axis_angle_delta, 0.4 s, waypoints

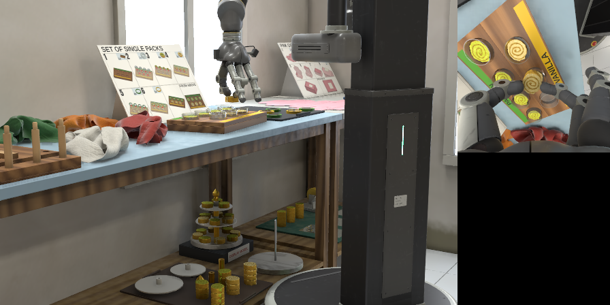R 344 267 100, 0 0 -100, -100 -6 0, 29, tips 0 -30 158, 30 105 171, 0 22 160, -30 110 169. Base. Camera -1518 1248 277, 87 -45 -17, -46 -89 -1

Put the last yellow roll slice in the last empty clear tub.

position: -4.8 6.6 -0.4; rotation: 0.02 0.00 1.00 26.1; gripper: 1.4; thumb: 0.0 0.2 -0.1; index: 0.0 0.0 0.0; middle: 0.0 -0.4 -0.2; ring: 0.0 0.0 0.0
base: 0.0 0.0 0.0
